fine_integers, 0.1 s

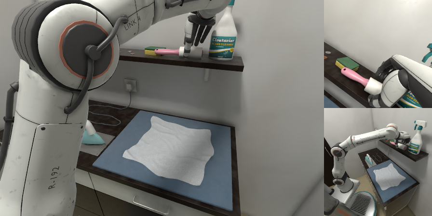R 505 -584 446, 42 -6 -91, 73 -57 38, 70, tips 21 17 177, 30 109 179, 6 109 178, -18 110 173, -39 112 155. Camera -129 -153 578, 77 -37 -51, -43 -90 0
50473,-58405,44620,25241,13032,5083,7034,2121,1718,17663,2982,10889,17855,600,10874,17825,-1803,10981,17297,-3876,11241,15496

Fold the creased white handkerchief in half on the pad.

49573,-57319,47462,25164,13129,5133,6526,2118,2286,17663,2982,10876,17855,605,10882,17821,-1799,10989,17293,-3877,11179,15476
